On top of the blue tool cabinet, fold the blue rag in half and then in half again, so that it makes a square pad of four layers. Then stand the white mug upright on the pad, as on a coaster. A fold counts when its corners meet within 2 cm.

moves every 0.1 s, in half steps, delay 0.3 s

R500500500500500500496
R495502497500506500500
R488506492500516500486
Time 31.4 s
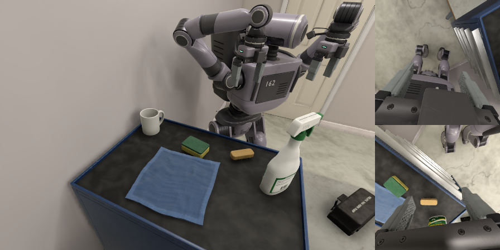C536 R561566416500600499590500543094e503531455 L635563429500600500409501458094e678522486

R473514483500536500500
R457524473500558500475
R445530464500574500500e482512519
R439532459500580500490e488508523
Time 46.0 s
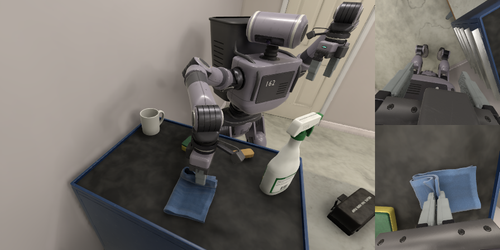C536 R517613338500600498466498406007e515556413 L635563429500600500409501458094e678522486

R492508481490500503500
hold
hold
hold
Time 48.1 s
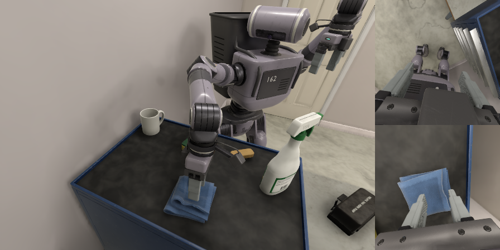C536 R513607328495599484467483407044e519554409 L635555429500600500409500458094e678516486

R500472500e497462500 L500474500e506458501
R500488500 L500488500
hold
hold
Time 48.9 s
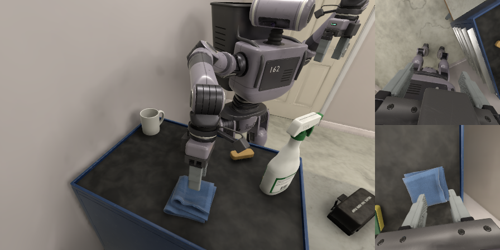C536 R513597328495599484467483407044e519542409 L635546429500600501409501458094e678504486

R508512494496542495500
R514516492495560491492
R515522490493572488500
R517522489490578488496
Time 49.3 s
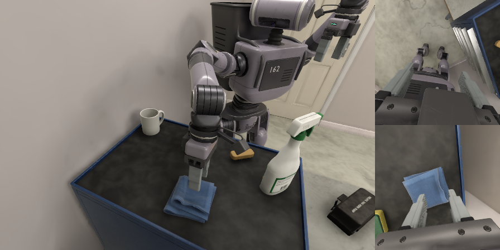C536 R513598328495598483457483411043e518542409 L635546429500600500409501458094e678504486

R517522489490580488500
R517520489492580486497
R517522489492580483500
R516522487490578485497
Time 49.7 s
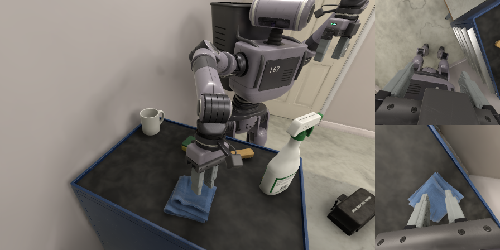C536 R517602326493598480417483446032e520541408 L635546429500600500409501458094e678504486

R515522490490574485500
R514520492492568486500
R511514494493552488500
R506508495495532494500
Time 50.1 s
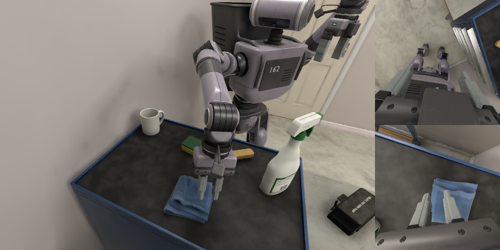C536 R520607323492597477400492500026e523541407 L635546429500600500409501458094e678504486

R503504497497516497500e497504500
hold
hold
hold
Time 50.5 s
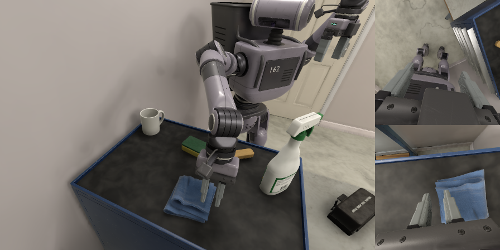C536 R522609322491596475406499533026e525541406 L635546429500600500409501458094e678504486

R498512501
R497526500
R496544501
R497550500
R498544501
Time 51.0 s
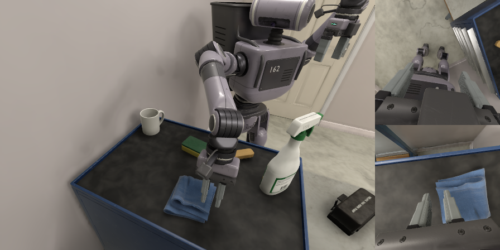C536 R522610322491596475406500534026e525542406 L635546429500600500409501458094e678504486

R501528502
R501512502
R500504500
hold
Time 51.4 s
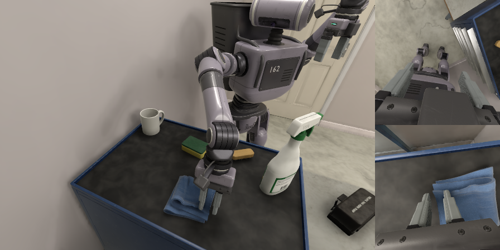C536 R521619322491596475406499534026e525545405 L635546429500600500409501458094e678504486

hold
R500502500500500500492
R498502501500500500486
hold
R496502501499500498482
hold
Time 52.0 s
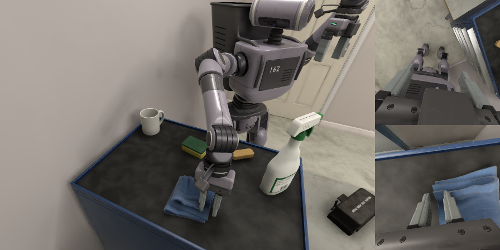C536 R521621322491596475406499534026e525546404 L635546429500600500409501458094e678504486

R496500501500500500495
hold
hold
R497502500
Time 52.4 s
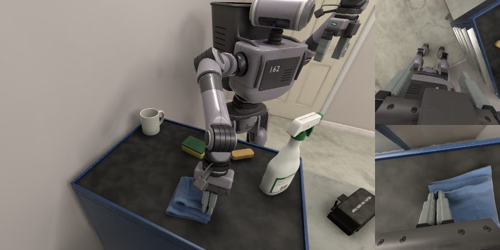C536 R521621322491596474406500533003e524546405 L635546429500600500409501458094e678504486

hold
hold
hold
R500492500
R499482498
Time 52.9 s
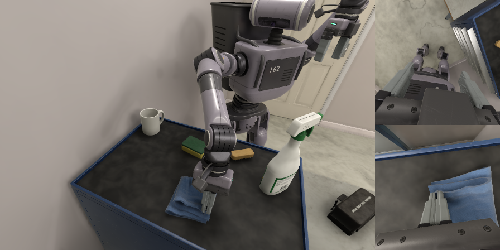C536 R520621322491596475406500534003e524546405 L635546429500600500409501458094e678504486

R495480494
R494484489
R493498488
R493508488
R495510491
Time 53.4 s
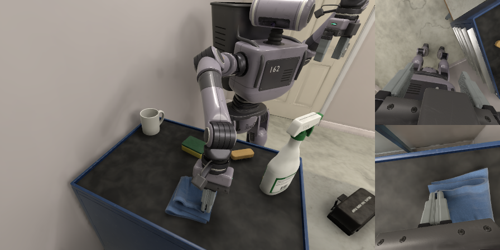C536 R520618322491596475406500534003e524545405 L635546429500600500409501458094e678504486

hold
hold
hold
hold
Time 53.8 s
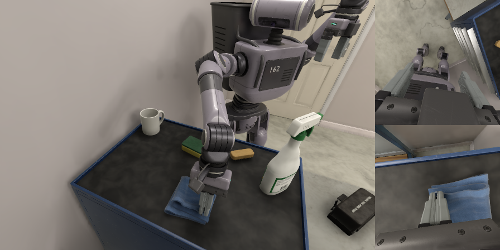C536 R518619320491596475406500534003e525548403 L635546429500600500409501458094e678504486

R500498500500500500523
R500496500
R500496500
R500496500
R502494499
R504490499
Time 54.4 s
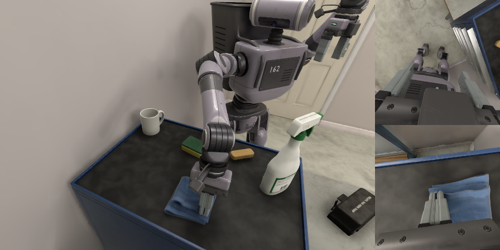C536 R519618320491596475406500534003e525548403 L635546429500600500409501458094e678504486

R506482501
R507472502
R508456504
R514444504
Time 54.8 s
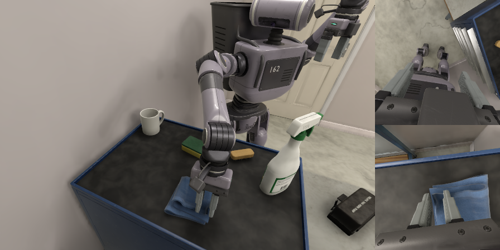C536 R519617319491596475406500534026e526547403 L635546429500600500409501458094e678504486

R514448504
R510464502
R503482500
R500494500
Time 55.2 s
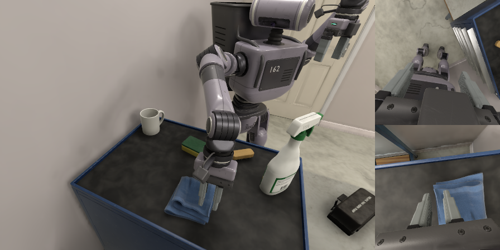C536 R521608320491596475406500534026e526543405 L635546429500600500409501458094e678504486

hold
hold
hold
R498500501
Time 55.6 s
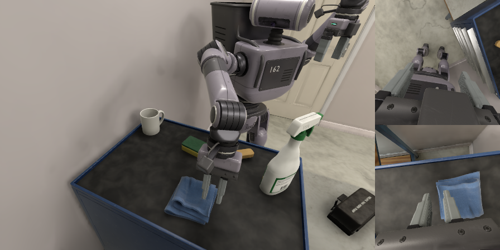C536 R522603320491596475406500534026e526540406 L635546429500600500409501458094e678504486

R495494504501498502500
R488486507501496504500
R480478514501494507500
R474472519503494510500e495474517
R467464526504492512500e498464520
R460458533506492513500e493460526
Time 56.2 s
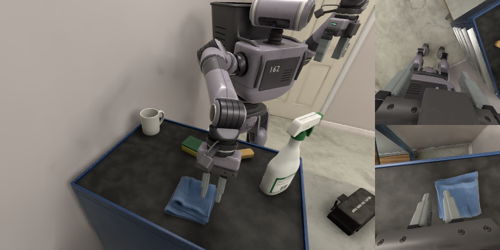C536 R521602321490596475405498532026e526539406 L635546429500600500409501458094e678504486

R446456541506492513500e487456531
R438456550507492515500e485454538
R428454561508494514500e482452545
R423454573510496512500e479452550
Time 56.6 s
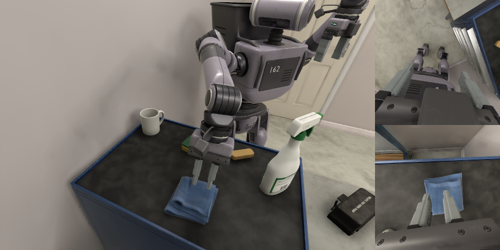C536 R514595327483596477404490527026e524532411 L635546429500600501409501458094e678504486

R416458583513498510500e478454556
R412466594515500509500e475460559
R410474606515504506500e473464565
R415482615516504500500e470468571
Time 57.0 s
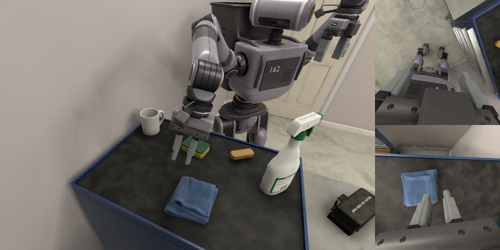C536 R500586339475595481405479522026e520522420 L635546429500600501409501458094e678504485

R422492622517506496500e469474574
R428504627517506492500e469480574
R440516626517506489500e471488572
R451524624514506486500e471494572
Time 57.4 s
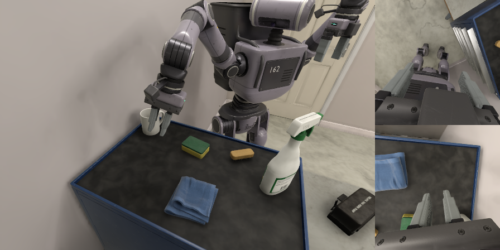C536 R482580361472596492406474521026e514514434 L635546429500600501409501458094e678504486

R465530619515506483500e473500568
R477534611513506482500e475504561
R487538598511504481500
R495538586508504481500
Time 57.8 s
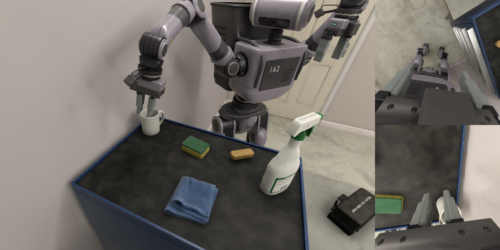C536 R469583387480598503405480522026e507512450 L635546429500600501409501458094e678504485

R501534571506502482500
R505528557506502485500
R505522542504502489500
R504514527502500493500
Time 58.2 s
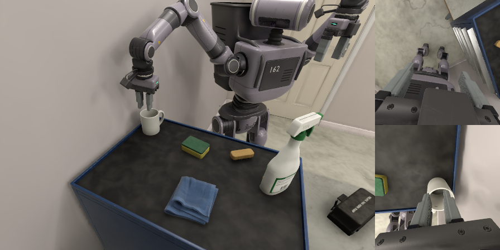C536 R466591409494599510403492524026e502513463 L635546429500600501409501458094e678504486

R503506513502500496500
hold
hold
R500500500500500500540
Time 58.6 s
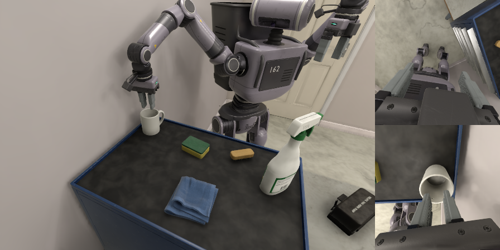C536 R467595418502599513403499525026e500514468 L635546429500600501409501458094e678504486

R500500500500500500540
R500500500500500500540
R502500499500500500540
R502500499500500500529
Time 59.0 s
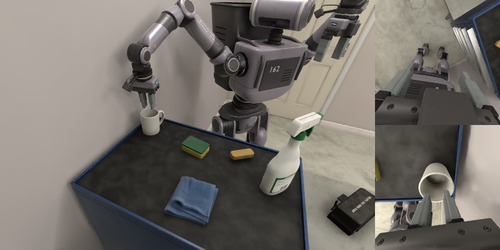C536 R467596419504599514403500525026e500515468 L635546429500600500409501458094e678504486

hold
hold
hold
hold
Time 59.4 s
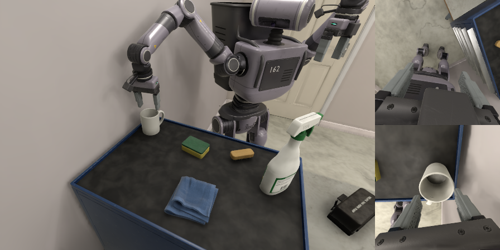C536 R467596419504599514403500525077e500514468 L635546429500600500409501458094e678504486

hold
R500502500
R500510500
R500522500
R499538498
R499552498
R500560500
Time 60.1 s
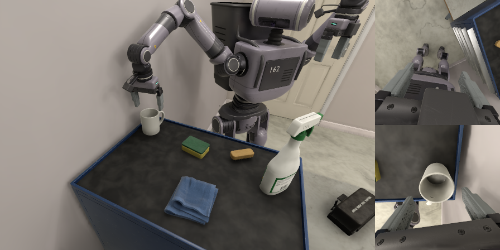C536 R467597419504599514403500525094e500515468 L635546429500600500409501458094e678504486

R500560500
R500548500
R500532500
R500514500
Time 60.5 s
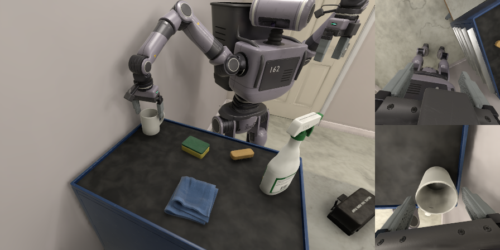C536 R467606418504599514403500525094e497518466 L635546429500600500409501458094e678504486

hold
R500500500
hold
R500500500500500500460
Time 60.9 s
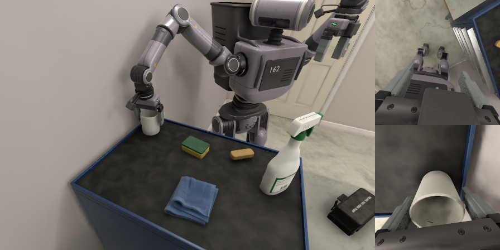C536 R467614419504599514403500525094e495520464 L635546429500600500409501458094e678504486

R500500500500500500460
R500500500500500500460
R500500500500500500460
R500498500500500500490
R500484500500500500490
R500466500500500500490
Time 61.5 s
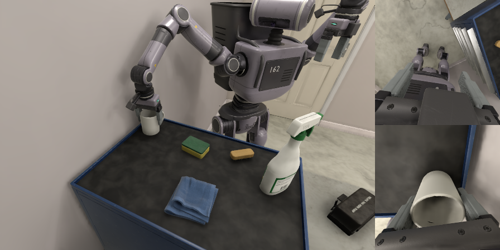C536 R467614418504599514403500525080e495520464 L635546429500600500409501458094e678504486

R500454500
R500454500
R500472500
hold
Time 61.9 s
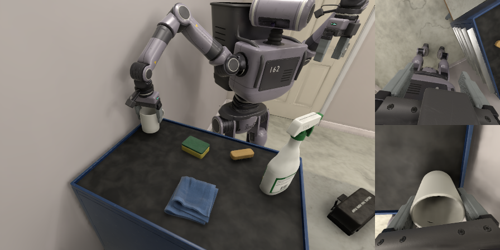C536 R467610418504599514403500525080e496519465 L635546429500600500409501458094e678504486

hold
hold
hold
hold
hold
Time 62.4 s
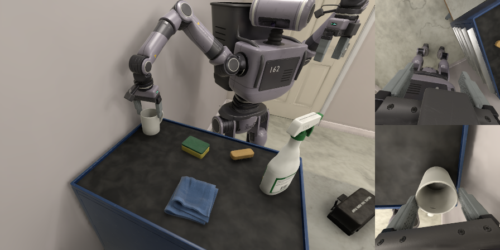C536 R467605419504599514403500525081e498517466 L635546429500600500409501458094e678504486

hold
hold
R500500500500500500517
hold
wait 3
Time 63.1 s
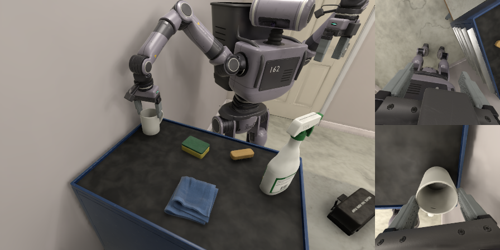C536 R467605419503599514403500525077e498517466 L635546429500600500409501458094e678504486

hold
R500502500
R500510500
R500518500
R502530499
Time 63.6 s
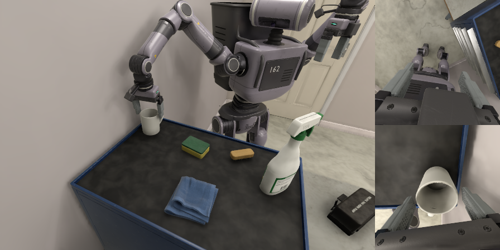C536 R467605419503599514403500525094e498517466 L635546429500600500409501458094e678504486

R502538499
R500534500
R498524501
R500512500
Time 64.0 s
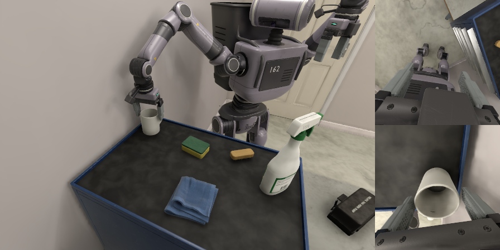C536 R467609418504599514403500525094e497518465 L635546429500600500409501458094e678504486

hold
hold
R500500500500500500460
R500500500500500500460
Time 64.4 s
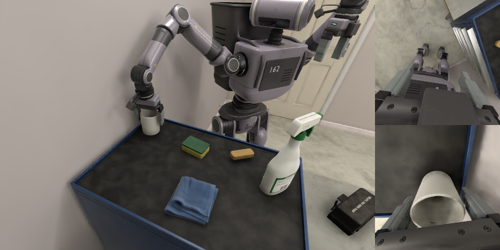C536 R467614418504599514403500525094e495520464 L635546429500600500409501458094e678504486

R500500500500500500460
R500500500500500500460
R500496500500500500490
R500482500500500500490
R500464500498500501490
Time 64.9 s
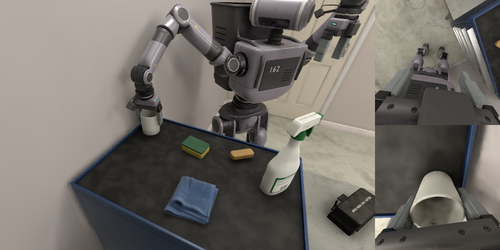C536 R467614418504599514403500525081e495520464 L635546429500600500409501458094e678504486

R500454500
R500456500500500500500
R500472500
R500488500
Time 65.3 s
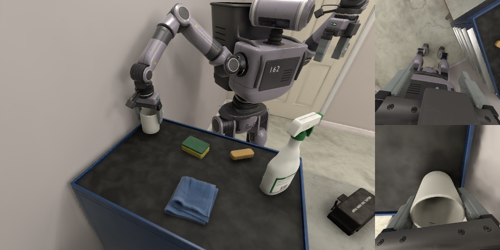C536 R467611418503599514403500525081e496519465 L635546429501600501409501458094e678504486

hold
hold
R506498488500492500500
R513496474500484500500
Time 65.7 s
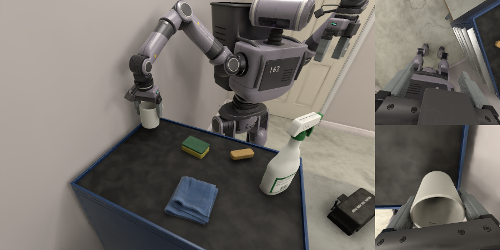C536 R467605418503599514403500525081e498517466 L635546429500600500409501458094e678504486

R526492453500470500500
R537488434500458500500
R544486418500448500500
R547486408500446500500
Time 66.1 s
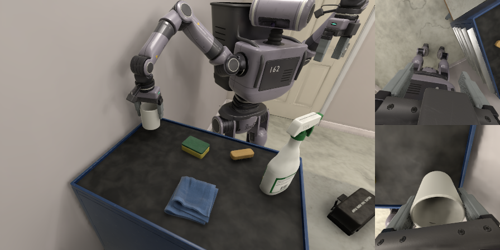C536 R469605415502599514401500517081e498517465 L635546429500600500409501458094e678504486

R550486406499446498500
R553484406499446498500
R550484406497446500500
R550488406498446501500
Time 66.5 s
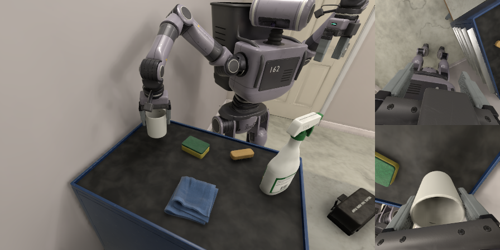C536 R478602397497599514402500480081e497520456 L635546429501600500409501458094e678504486

R551492405500448500500
R551494405499448498500
R551496405499446498500
R553496403497446500500
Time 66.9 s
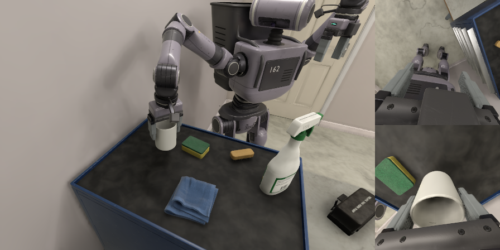C536 R489600377492599512417500444081e498526442 L635546429501600500409501458094e678504486

R555498402497446500500
R555498402497446500500
R552500402499446498500
R551504407499450498500
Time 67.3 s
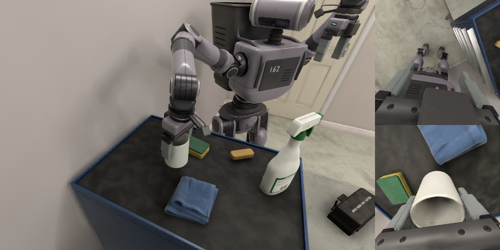C536 R499599357488599508444500417081e505532426 L635546429501600500409501458094e678504486

R542522430497462500500
R526538456497476500500
R511542478497488500500
R507536492
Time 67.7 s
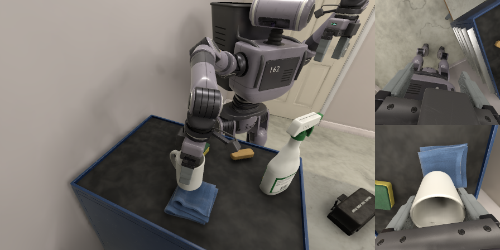C536 R508600340487599505474501403081e520539409 L635546429501600500409501458094e678504486

R503526500
R500518500
R500510500
hold
